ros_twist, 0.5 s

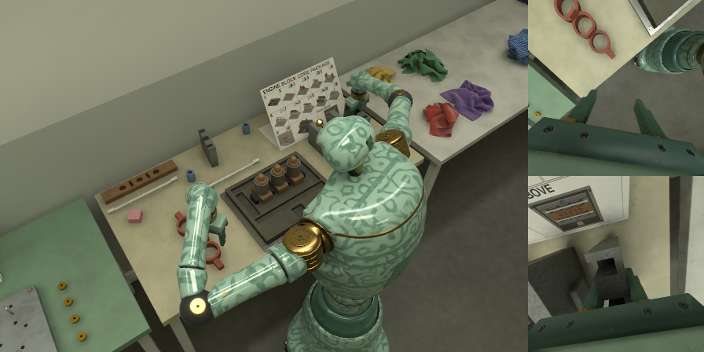R 412 -666 882, 0 0 -100, -27 -96 0, 34. L 348 328 1106, 1 0 -100, -93 -36 -1, 66. Base. Camera -267 737 2221, 44 -48 -76, -77 -64 -4

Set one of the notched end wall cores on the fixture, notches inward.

right_twist: {linear: {x: 0.001, y: 0.005, z: 0.146}, angular: {x: 0.00, y: 0.01, z: 0.02}}
right_gripper: {position: 0.022}
left_twist: {linear: {x: 0.000, y: 0.000, z: 0.000}, angular: {x: 0.00, y: 0.00, z: 0.00}}
left_gripper: {position: 0.066}
cmd_vel: {linear: {x: 0.000, y: 0.000}, angular: {z: 0.000}}
